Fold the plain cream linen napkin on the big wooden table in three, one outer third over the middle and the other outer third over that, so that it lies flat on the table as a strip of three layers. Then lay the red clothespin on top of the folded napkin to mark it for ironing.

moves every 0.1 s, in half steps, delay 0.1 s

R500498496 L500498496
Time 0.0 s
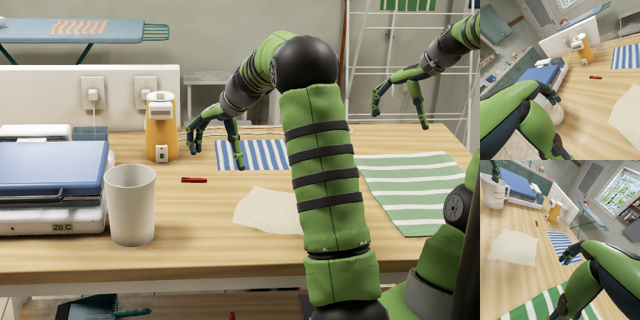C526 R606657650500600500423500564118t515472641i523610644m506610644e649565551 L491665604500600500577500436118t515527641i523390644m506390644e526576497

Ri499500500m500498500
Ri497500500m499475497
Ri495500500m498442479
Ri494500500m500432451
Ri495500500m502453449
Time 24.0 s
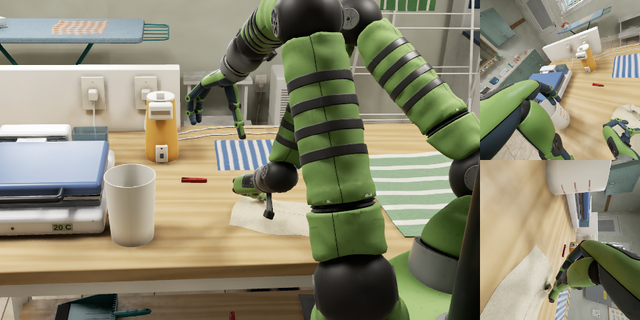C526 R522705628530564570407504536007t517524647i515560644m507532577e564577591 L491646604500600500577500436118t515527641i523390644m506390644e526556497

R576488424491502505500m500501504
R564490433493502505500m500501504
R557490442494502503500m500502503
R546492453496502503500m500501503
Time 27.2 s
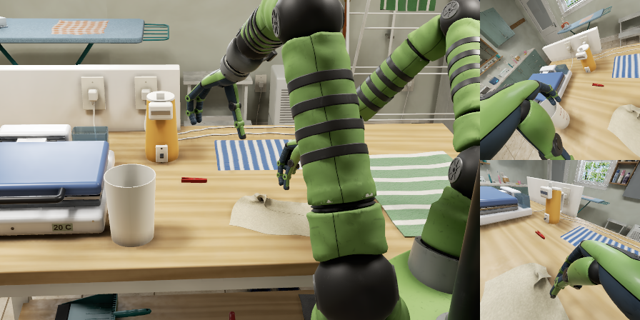C526 R536708657463590477450502587000t516530646i516554644m506534582e629589622 L491646604500600500577500436118t515527641i523390644m506390644e526556497

R502510534482512518500
R500504518
hold
hold
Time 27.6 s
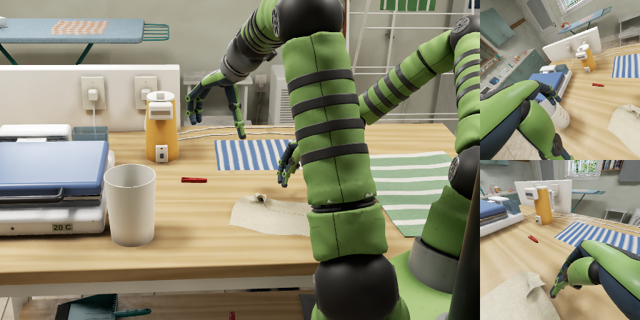C526 R535710662455585472455505589000t516530646i515554644m506534582e635596625 L491646604500600500577500436118t515527641i523390644m506390644e526556497

R500498498
hold
R500498498500502500500t499497500i500502499
R491498495498502500500t499491501i500507500
R481500494494500501500t499488500i500510500
R473502493492500501500
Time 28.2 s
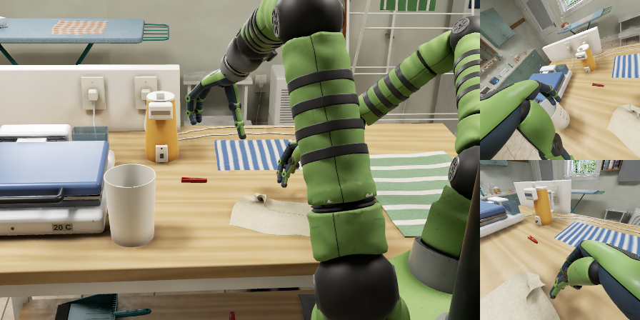C526 R534710662455585472455506589005t516525647i516558644m506533582e634596625 L491646604500600500577500436118t515527641i523390644m506390644e526556497

R471504492490500501500
R469504492492500501500
R469506492492500501500
R473510491492500501500
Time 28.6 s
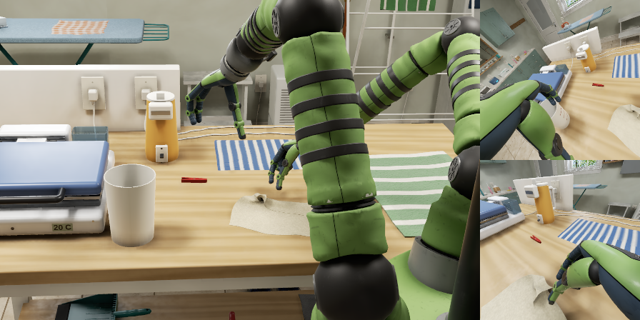C526 R529711661454582467455511589014t516520647i515564644m506533582e629598627 L491646604500600500577500436118t515527641i523390644m506390644e526556497

R479516491
R485522492
R489526493
R491526493
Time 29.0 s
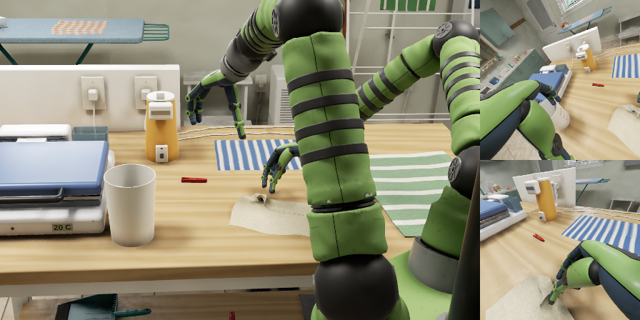C526 R525714659454581464455514588014t516520647i515564644m506533582e626601628 L491646604500600500577500436118t515527641i523390644m506390644e526556497

R493524495
R495516495
hold
hold
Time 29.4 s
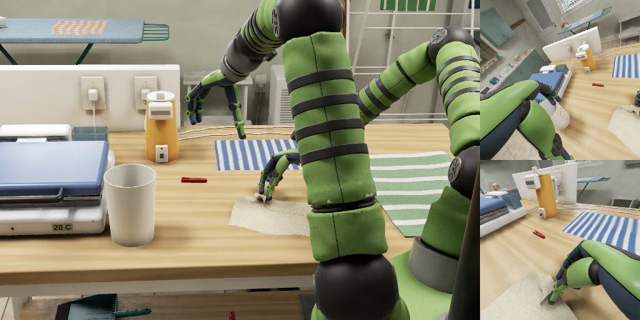C526 R524719659454581464455514588014t516520647i515564644m506533582e625605630 L491646604500600500577500436118t515527641i523390644m506390644e526556497

hold
R500498498498500498500t499503500i499497500m500500499
R500498498496500498500t499505500i499495500
R498498498494500497500t499505500i500495500m501500499
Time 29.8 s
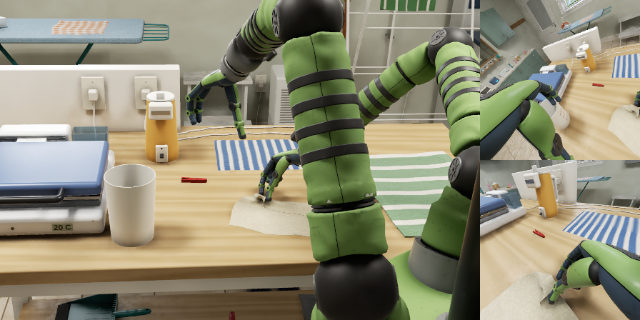C526 R524719659455581463455515588009t516523647i515561644m506533582e624604630 L491646604500600500577500436118t515527641i523390644m506390644e526556497

R498498498492502497500t499505500i500494500
R498496498492500497500t499505500i500494500
R498496498495500495500i500494500
R500498498495500495500t499504500i500494500
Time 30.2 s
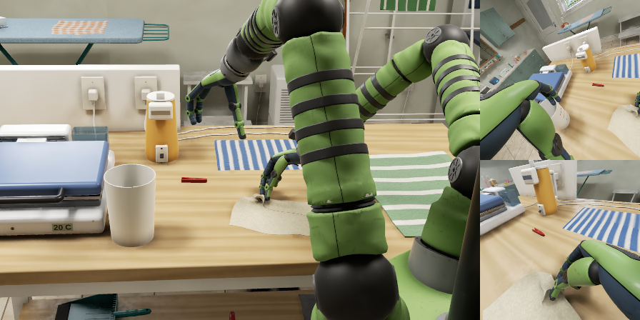C526 R524719659456580460456520588002t516527647i515555644m507533582e621603629 L491646604500600500577500436118t515527641i523390644m506390644e526556497

R496498498494500497500t499504499i500494499
R498498498494500497500i500494499
R498498498494500497500t499504499i500494499
Rt499505499i500495500
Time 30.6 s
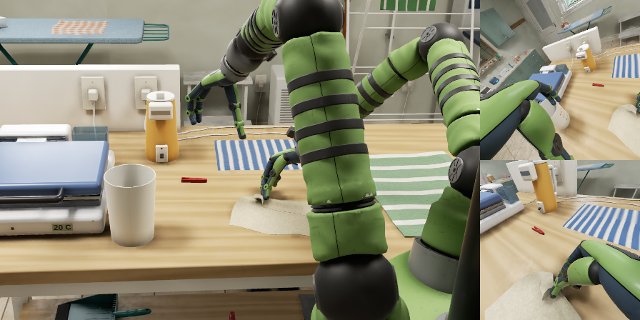C526 R523719659457580457456524587000t516531646i515548644m507534582e618601629 L491646604500600500577500436118t515527641i523390644m506390644e526556497

R500498498t498505499i500495500
Rt498505499i500495500
Rt498505499i500494499
Rt499502500i501496498
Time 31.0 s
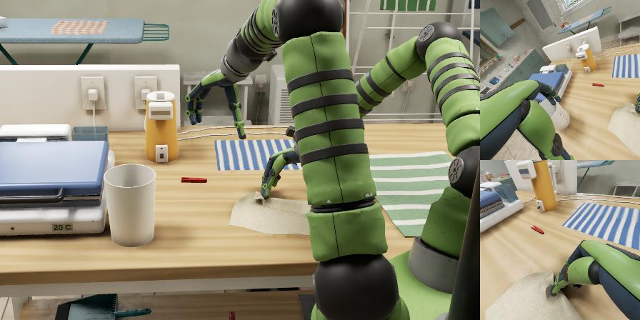C526 R523719659458579456456525587000t516533646i514546645m507534582e618601628 L491646604500600500577500436118t515527641i523390644m506390644e526556497

Rt499506500i501492497m500500498
Rt499510499i502489495m500500496
hold
Rt499510499m500500496
Rm500500496
R495490495503496492500m500500496
R487478492510488483500m500500496
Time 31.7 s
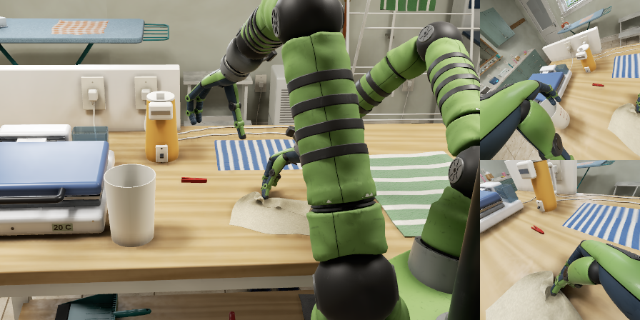C526 R523719659458579456456525587000t516534646i515544644m506535579e617601628 L491646604500600500577500436118t515527641i523390644m506390644e526556497

R475466491515482476500m500500496
R471466488520480470500
R469472488524480469500m500500496
R469478486526480469500
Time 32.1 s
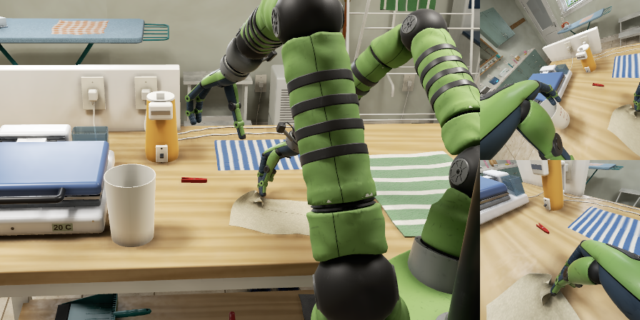C526 R520715658475588460451524584000t516534646i515544644m506535578e598589619 L491646604500600500577500436118t515527641i523390644m506390644e526556497

R469482486526480469500
R470484484524480469500m500500496
R475486487519486476500
R487492490512492485500
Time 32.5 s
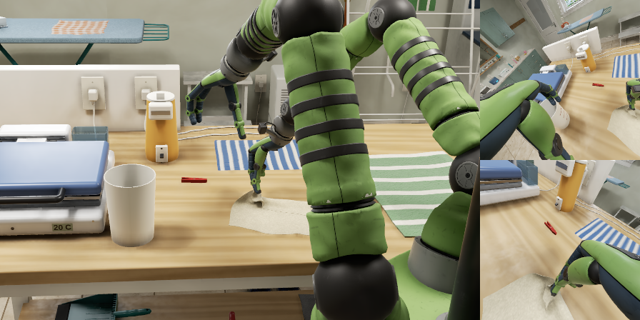C526 R516713656496596472445521581000t516534646i515544644m506536577e578582606 L491646604500600500577500436118t515527641i523390644m506390644e526556497

Rm500500496
R500498498
hold
Rm500500496
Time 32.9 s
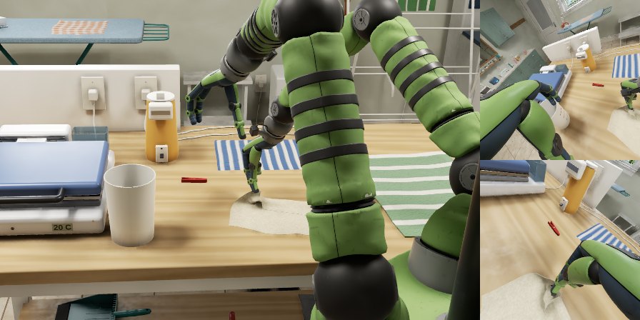C526 R515712656501597476444521581000t516534646i515544644m506536575e575582604 L491646604500600500577500436118t515527641i523390644m506390644e526556497

hold
hold
R500498496m501500496
hold
hold
Rm500500496
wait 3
Rm500500496
Re511504511
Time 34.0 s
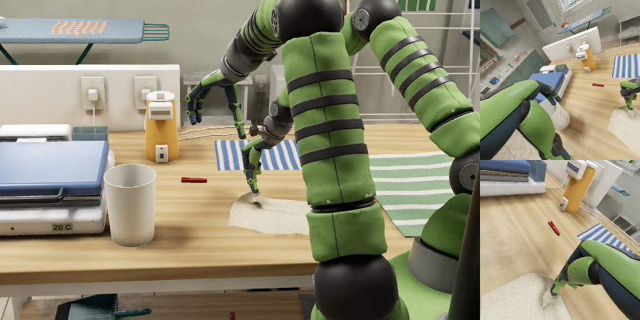C526 R515712656501597476444521581000t516534646i515544644m506536573e575582604 L491646604500600500577500436118t515527641i523390644m506390644e526556497

hold
Rm500500496e520506519
hold
Re522508519
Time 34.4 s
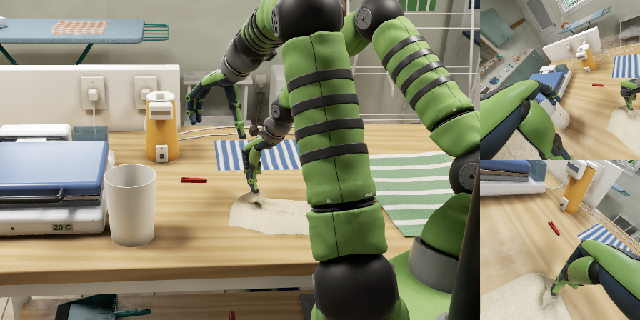C526 R515712656501597475444521580000t516534646i515544644m506536572e578582606 L491646604500600500577500436118t515527641i523390644m506390644e526556497

Rm501500496
Re524508519
hold
Re527510523
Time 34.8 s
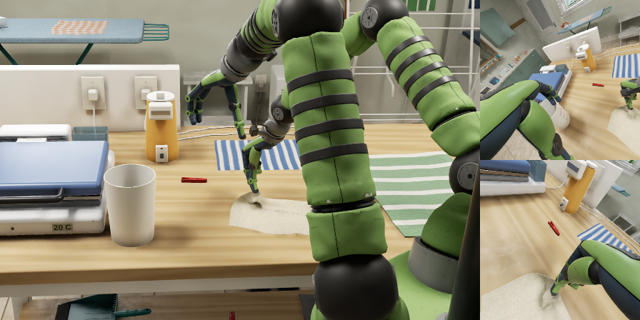C526 R515712656501597476444521581000t516534646i515544644m507536571e581583609 L491646604500600500577500436118t515527641i523390644m506390644e526556497

Re527512523
Re533514526
Re531516524
Re533518526
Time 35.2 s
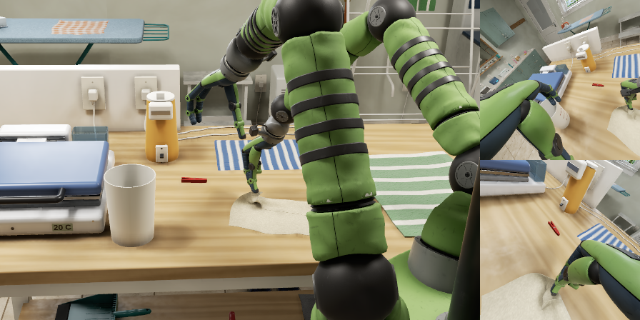C526 R515712656501597476444521581000t516534646i515544644m507536571e586584613 L491646604500600500577500436118t515527641i523390644m506390644e526556497

Re537520529
R498496496e533522528
R493498495507494493500e505512511
R483498492516486486500e469502490
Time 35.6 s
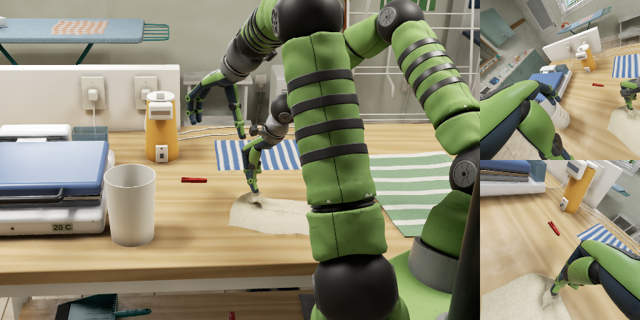C526 R515712656501597476444521581000t516534646i515544644m507536571e592587617 L491646604500600500577500436118t515527641i523390644m506390644e526556497

R473498489523480479500
R469498488527478475500 L498498496
R469498490529478473500
R471500488529478473500
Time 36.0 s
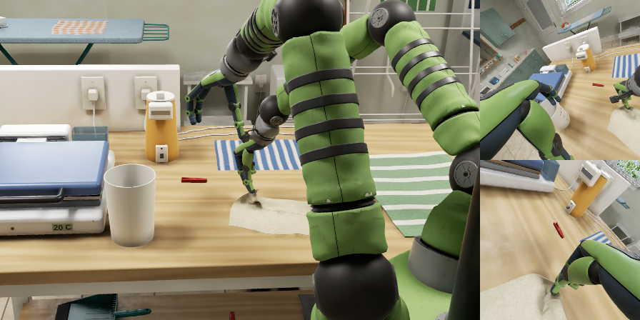C526 R511712655518598492437517576000t516534646i515544644m507536571e580586611 L491646604500600500577500436118t515527641i523390644m506390644e526556497

R473502487531478474500
R474504485531478476500
R472506483533476476500
R472508481533478478500i502491495
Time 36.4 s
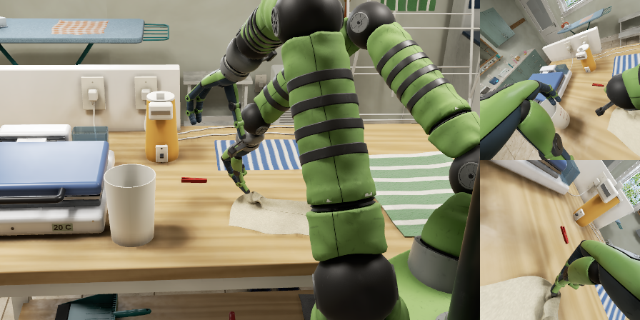C526 R507713655532594514429514569000t516534646i515544644m507536571e568587604 L491646604500600500577500436118t515527641i523390644m506390644e526556497

R474512479533478478500
R479514477535478480500m500501496
R481518476535476480500t499506499i501494497
R483520474534476482500t499503499i501496498m500500498
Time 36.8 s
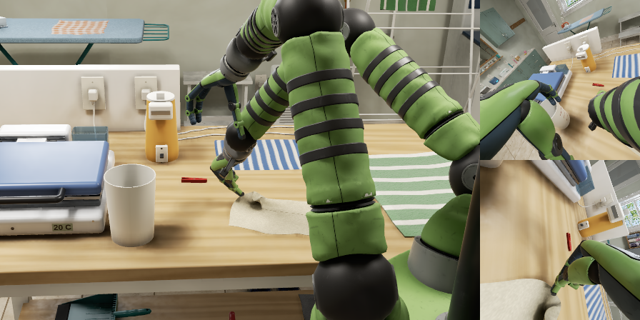C526 R503715653540585535423511562000t516534646i515545644m507536570e557589596 L491646604500600500577500436118t515527641i523390644m506390644e526556497

R487522476532478484500i501496498m500499501
R490518479530482487500t499504499i501493497m500498503
R496512485519488492500t499508499i501489495m500499501
R497504492511494495500m500500498
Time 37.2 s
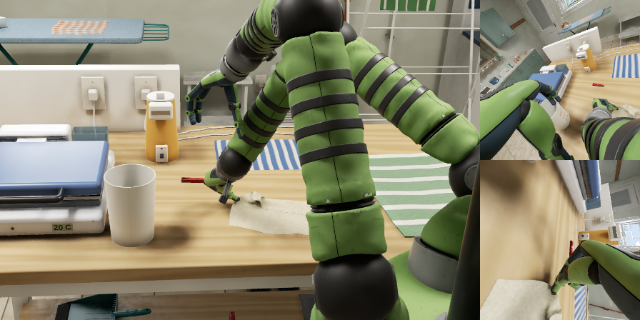C526 R501718650541572555416507554000t517535646i515547644m506535571e549594590 L491646604500600500577500436118t515527641i523390644m506390644e526556497

Ri502488496m500501496
hold
Rm501500497
Rt499509499m501500497
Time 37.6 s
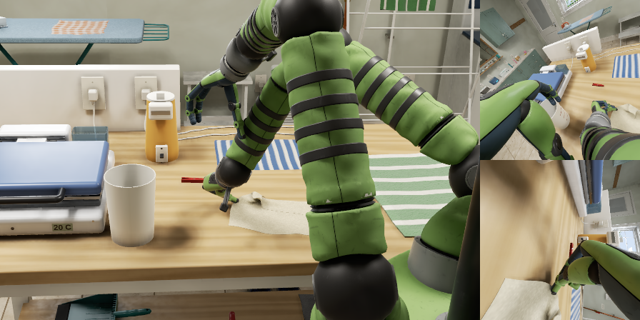C526 R500718650542570558415507553000t517535646i515546645m507536569e548594590 L491646604500600500577500436118t515527641i523390644m506390644e526556497

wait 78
R504486498492504503500
R508470501483508506500
R513452506473514509500
R517444508467516510500
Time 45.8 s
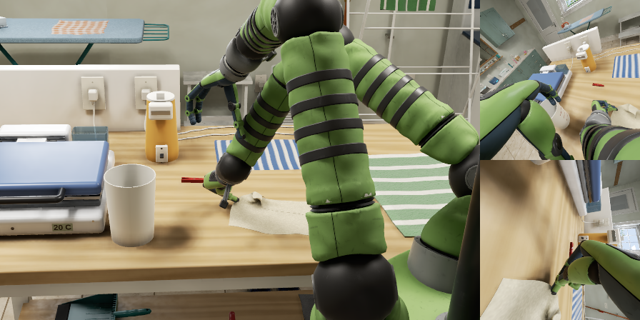C526 R502715650542576550417509555000t517535646i515546645m507536569e553590592 L491646604500600500577500436118t515527641i523390644m506390644e526556497

R525448509464518512500
R533458510466518516500
R535472510471520521500t498502500i500496498m500499500
R533480510475522525500i500497498m500499503
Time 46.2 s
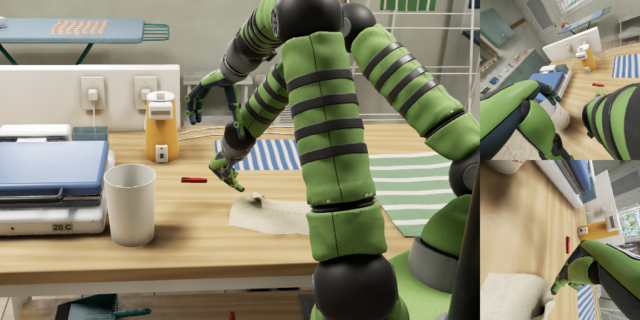C526 R506708651540587531422514561000t517535646i515546645m507536569e565582597 L491646604500600500577500436118t515527641i523390644m506390644e526556497

R531488508475522527500m500498505
R531492508475522527500t499504499i501496498m500499504
R537494509477522527500
R541494509477522527500
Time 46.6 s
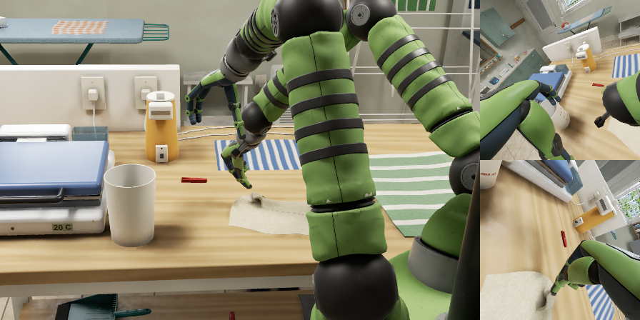C526 R510707652527595512429512569000t517535646i515547645m507534572e575579602 L491646604500600500577500436118t515527641i523390644m506390644e526556497

R543494509476522529500
R543494509476522529500t499502499
R545496507476520529500i500496498
R545496507477520527500
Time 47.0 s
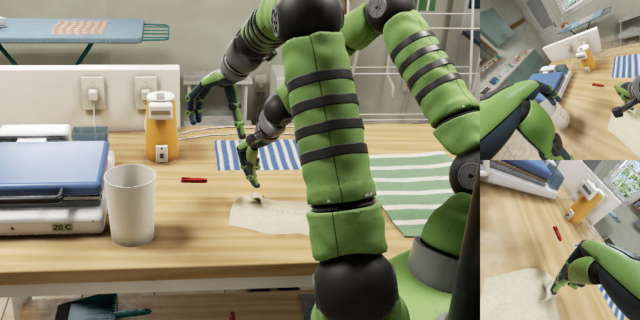C526 R518706653508599493438511577000t517536646i515547645m507535572e585576606 L491646604500600500577500436118t515527641i523390644m506390644e526556497

R543498507477522527500t499501499
R539500507477522527500e555506525
R536502506474522529500m499500502
R534504504476520529500
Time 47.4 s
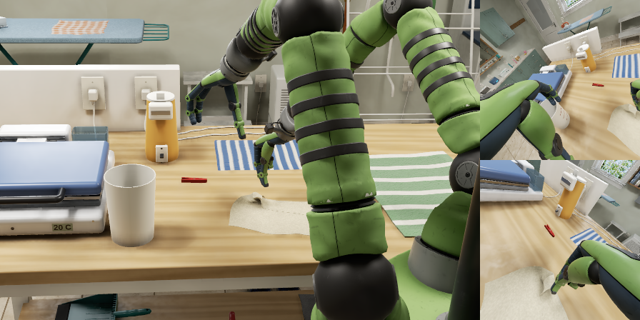C526 R523706654492598480445512583000t517536646i515548645m507535573e595576610 L491646604500600500577500436118t515527641i523390644m506390644e526556497

R538514505477520527500t499500499e518510514
R542526505481520526500
R536542504483518524500i501496498
R524552503489516521500m499500501
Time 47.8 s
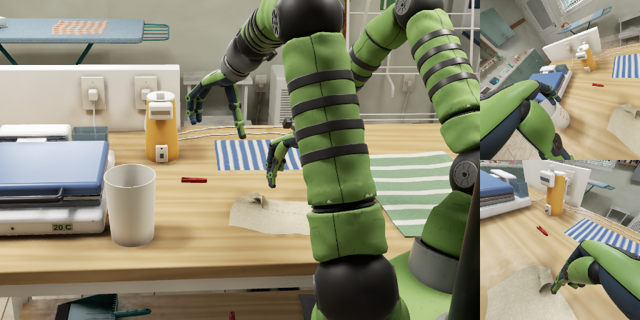C526 R529709655472591469454515587000t517536646i515548645m506535573e597579612 L491646604500600500577500436118t515527641i523390644m506390644e526556497

R498548500494510513500
R472536495i501496499
R453518490t499499499m499500501
R449508488500500498500i501496498
